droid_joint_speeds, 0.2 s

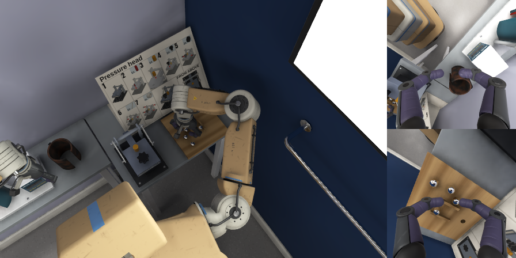R joints 115 37 -123 98 -69 16 109, 415 -312 876, -1 0 -100, 77 64 -1, 27, tips 0 -22 130, 0 22 130. L joints 134 22 -118 98 -75 37 35, 402 215 1023, 0 -1 -100, 59 81 0, 27, tips 0 22 130, 0 -22 131. Torso joints 448. Base. Camera -76 -118 2080, 37 -17 -91, -42 -91 0

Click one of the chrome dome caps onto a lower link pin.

[-0.04, -0.07, 0.11, -0.43, -0.19, 0.13, 0.66, 0.79, 0.000, 0.000, 0.000, 0.000, 0.000, 0.000, 0.00, 0.00, 0.00, 0.00, 0.00, 0.00, 0.00, 0.79, 0.000, 0.000, 0.000, 0.000, 0.000, 0.000, -0.001, 0.000, 0.000, 0.00]
